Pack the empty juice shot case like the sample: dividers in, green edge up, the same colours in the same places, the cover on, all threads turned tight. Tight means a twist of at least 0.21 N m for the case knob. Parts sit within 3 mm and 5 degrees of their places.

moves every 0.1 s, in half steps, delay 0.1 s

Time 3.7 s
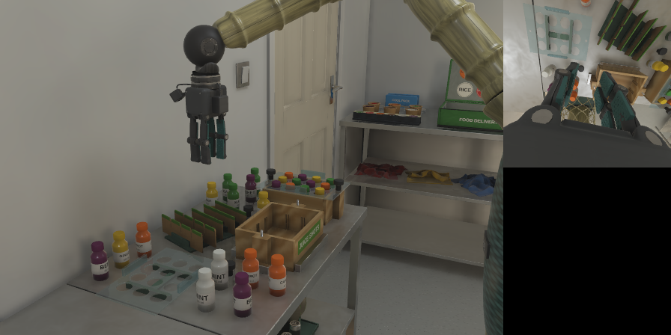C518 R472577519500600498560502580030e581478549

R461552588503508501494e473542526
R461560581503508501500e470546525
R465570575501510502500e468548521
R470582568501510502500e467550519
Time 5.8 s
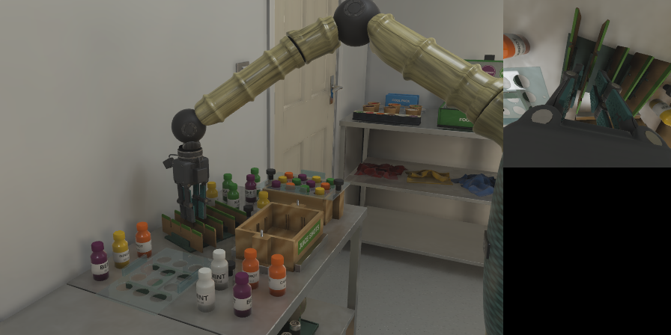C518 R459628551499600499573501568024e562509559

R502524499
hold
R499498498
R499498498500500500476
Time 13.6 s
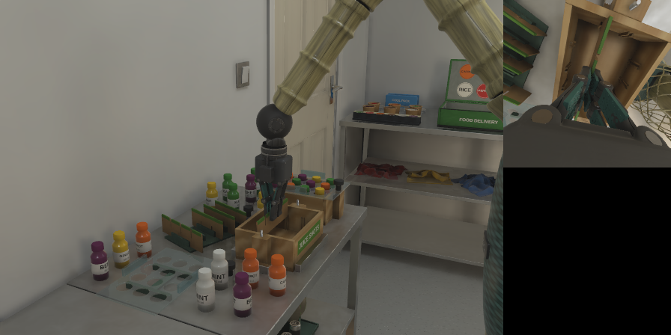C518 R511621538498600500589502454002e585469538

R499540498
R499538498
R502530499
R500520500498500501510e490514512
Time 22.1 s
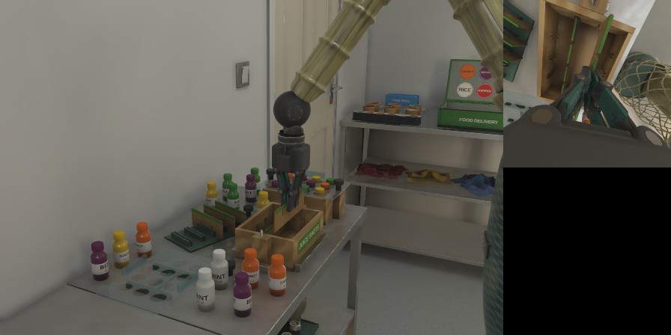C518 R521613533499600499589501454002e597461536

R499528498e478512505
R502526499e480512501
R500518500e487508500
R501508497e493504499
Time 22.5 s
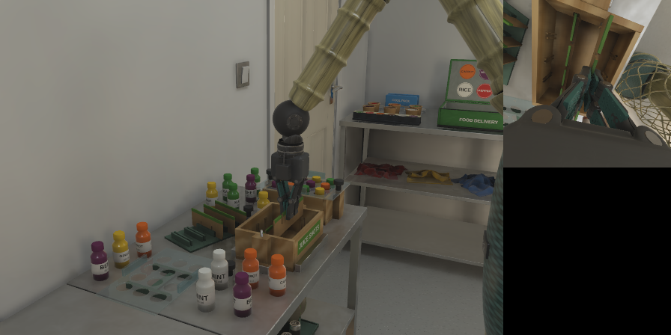C518 R521619533499600499589501454002e592464536

Re497502499
R500500500
R500500500
hold
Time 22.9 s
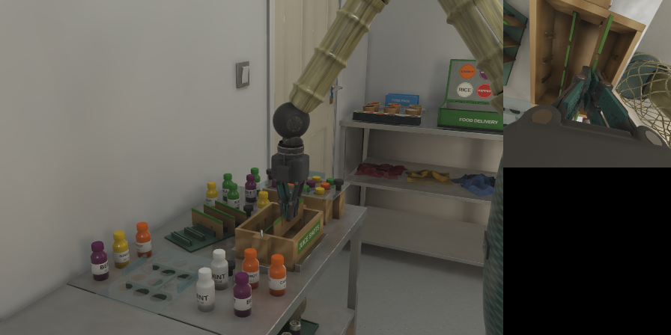C518 R521619533499600499589501454002e592464536

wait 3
R500502500
R500504500499502498500
R500508500
R501510497500500500500
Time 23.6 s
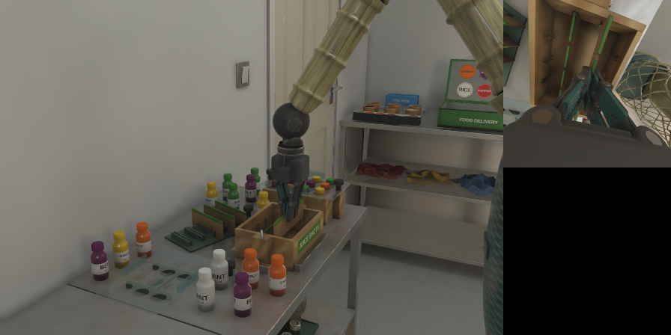C518 R521620533499600499588500453002e591465536

R500500500500500500500
R500498500
hold
hold
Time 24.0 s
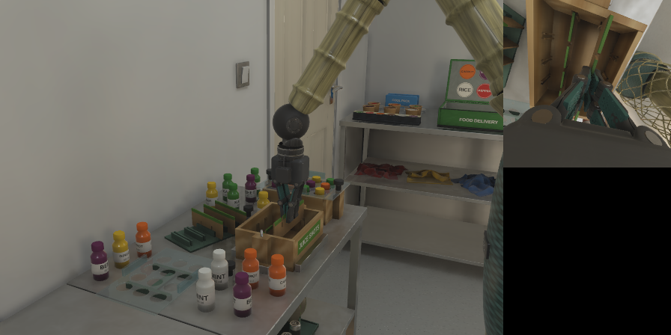C518 R521620533499600499588500453002e591465537

hold
hold
hold
hold
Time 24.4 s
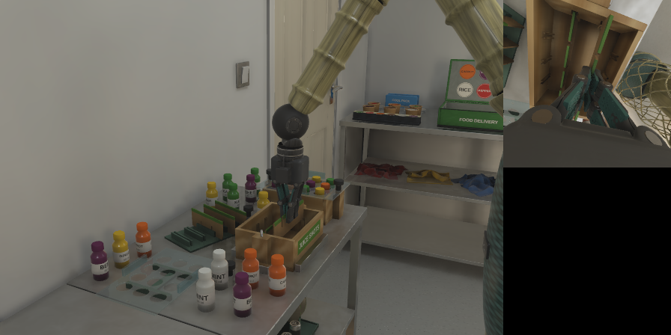C518 R521620533499600499588500453002e591465536

hold
hold
R501500497
R501500497503498501500
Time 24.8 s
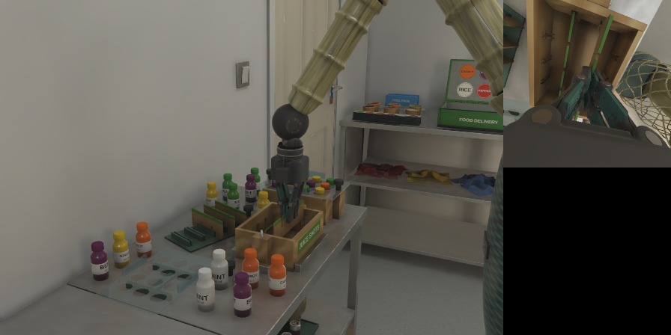C518 R521620533499600499588500453002e591465536

hold
R501500497
hold
R500502500
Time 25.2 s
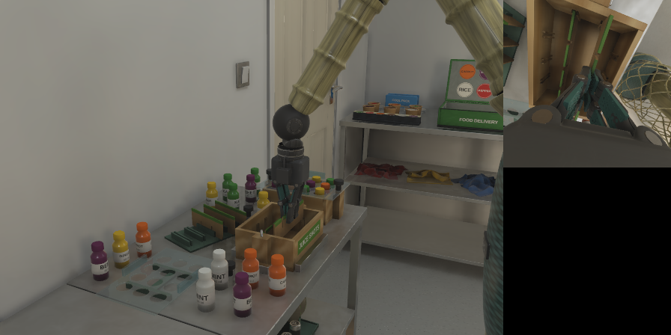C518 R521620532499600500589501454002e590464535

R500504500
R500504500
R500502500
hold
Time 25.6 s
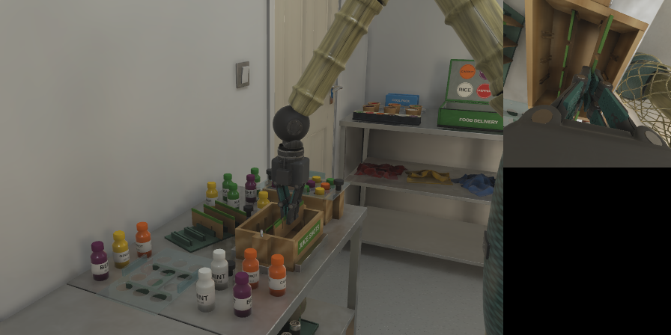C518 R521621533499600500589501454002e590464535

hold
R499502498
R500514500
R500528500
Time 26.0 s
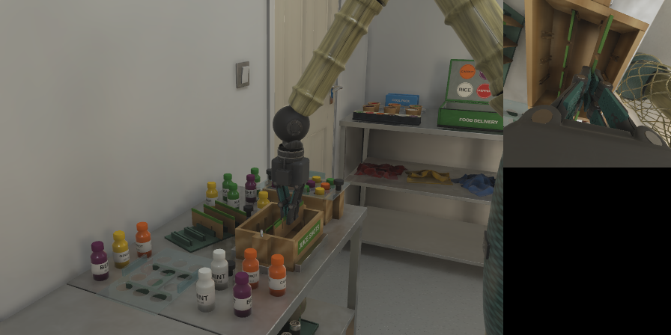C518 R521622533499600500589501454002e589465535

R500538500
R499540498
R502532499
R502520499500500500510
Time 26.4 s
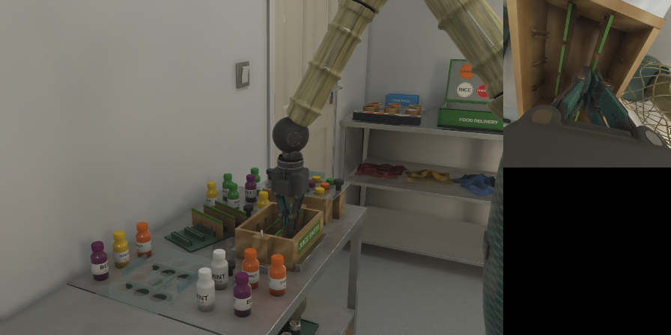C518 R521630533499600500589501454002e582469534

R500508500500500500508
R500502500e501502506
hold
hold
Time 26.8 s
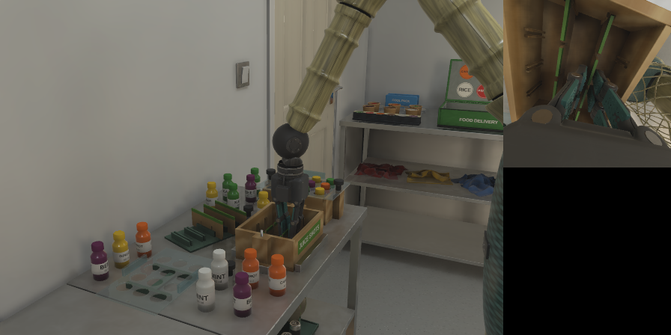C518 R521632533499600500589501454014e581470535

hold
R499476498
R500452500
R502426499501496502500e562466506
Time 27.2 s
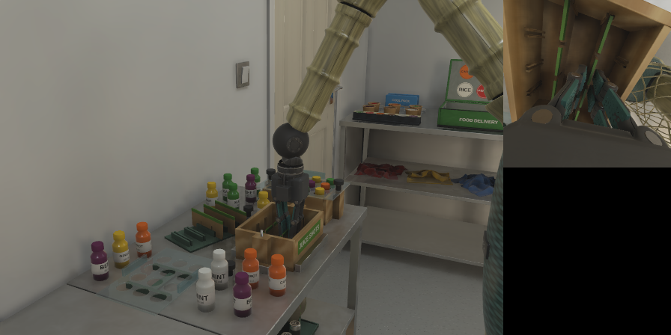C518 R521628533499600500589501454014e585467535

R498412501500490500500
R488416511500480500500
R476434524500470500503
R461460538499464498500e527520556
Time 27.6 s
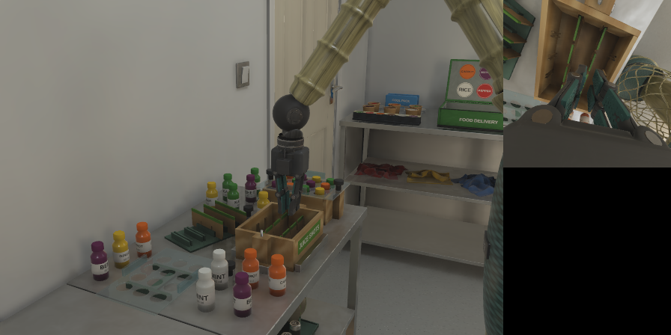C518 R521613534498600500592502461014e597462537

R449482549499464498500e507536564
R444496557500464500500e492544563
R443500555500464500503e487546557
R445500554500464500500e487546552
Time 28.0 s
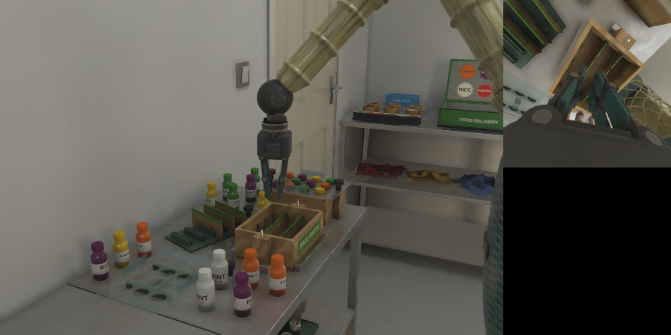C518 R509607545499600499600501491019e599471553

R446500553501464502500e485546549
R446500556501462502500e483546545
R446500556501464502503e480548540
R445502554500464500500e478550536
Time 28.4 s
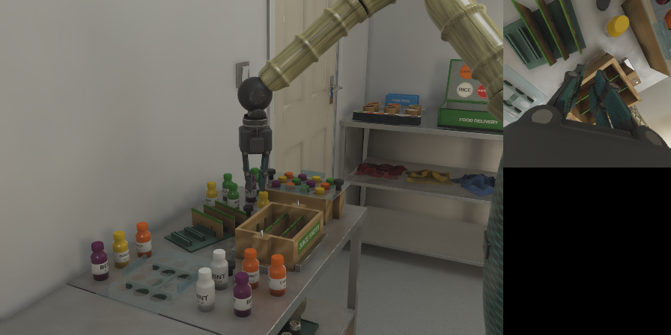C518 R497607557499600499598501518022e595481563

R446506553500464500500e475550534
R446514551501464502500e471552531
R449524549501464502500e470554529
R455538544501464502500e468556526
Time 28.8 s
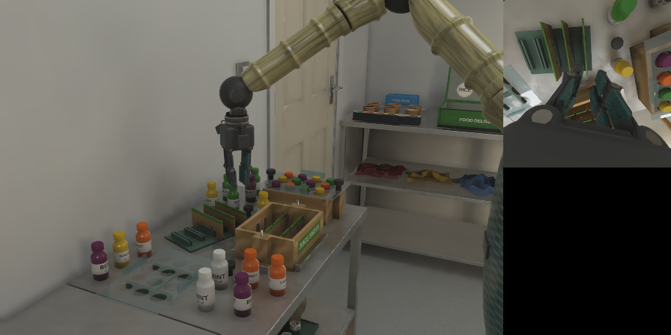C518 R487609568499600499591501541023e591490568

R463548537501464502500e469556523
R475550522501470502500e475546517
R488546511501476502500e482536514
R496532502501486502500e491522509
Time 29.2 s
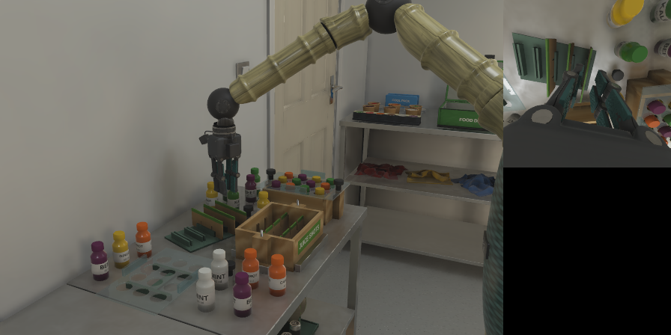C518 R479620576500600499576501564023e583503574

R499522498
hold
hold
hold
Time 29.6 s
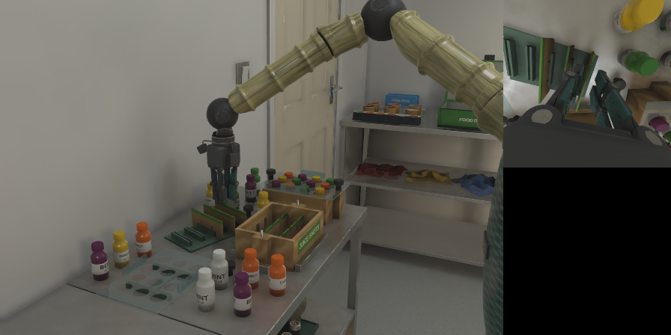C518 R479624577499600499574501568023e583505575

hold
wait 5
R501520497500498500500
R501538497
R501544497
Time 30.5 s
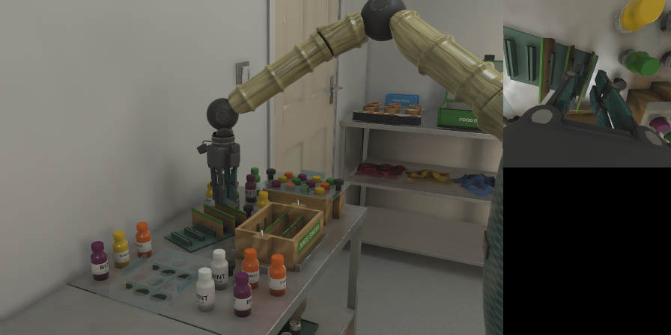C518 R479626576499600499573501568023e581507575

R500534500
R500518500
hold
hold
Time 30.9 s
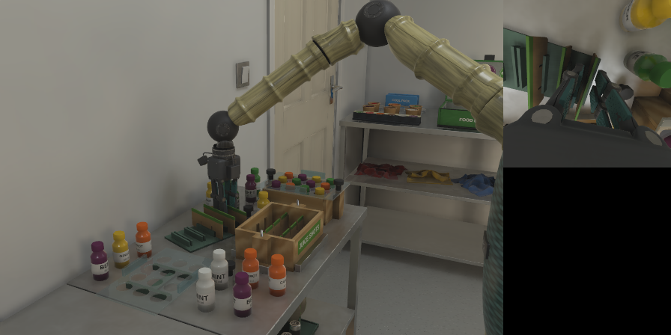C518 R479633576499600499573501568023e579509575

R501498497502500499477
hold
R501498497500500500500
R500500500
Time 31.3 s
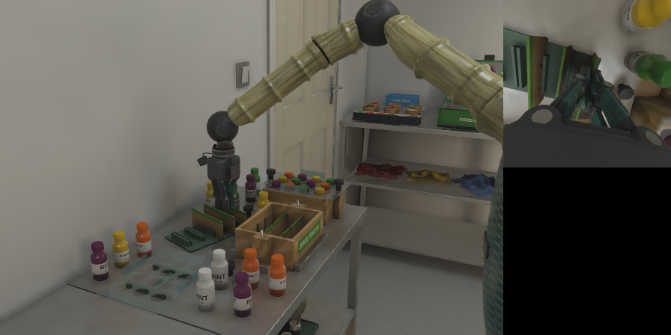C518 R479632576499600500573501568002e579508574

hold
R500500500
hold
hold
R500478500e511494503
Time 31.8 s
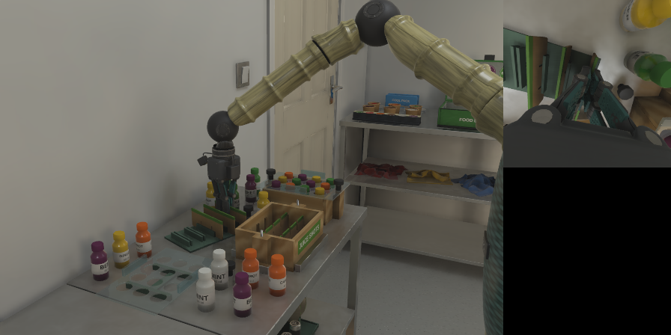C518 R479632576499600499573501568002e579508574

R501454497e520482503
R509428491500494500500e530468500
R518412484500488500500e542456498
R537416472500484500500e554450499
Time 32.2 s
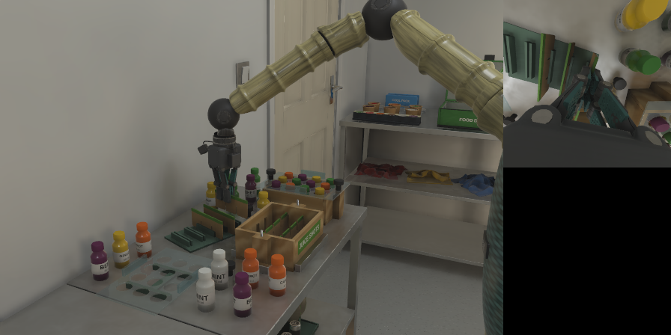C518 R480621575499600499571501570002e583505575

R556430460500484500500e562450501
R569448450500484500500e564454502
R575462445501484497500e564460502
R579476440501484497500e561466504
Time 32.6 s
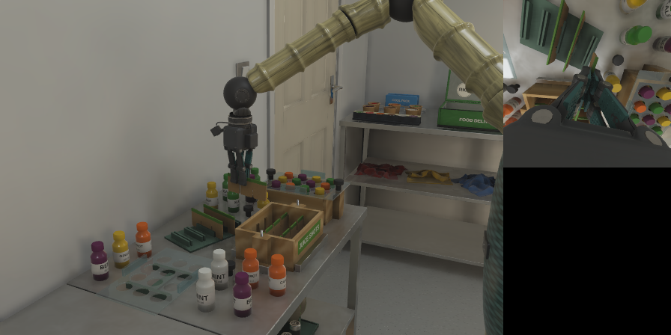C518 R494607565498600500561501579002e600492575

R581486439499484498500e560470502
R583494438499484498500e558474503
R578504441499484498500e548482504
R556522457499486498500e525494505
